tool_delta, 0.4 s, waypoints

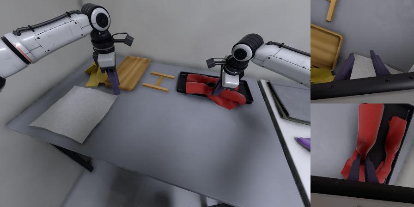R 291 414 451, 8 95 31, 23 -32 92, 13. L -168 364 422, 0 100 0, 22 0 -98, 50. Base. Head 0 48. Camera 467, 0 74 67, 100 0 0

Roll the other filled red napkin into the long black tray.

R499521512495500500497 L500500500 B500500500
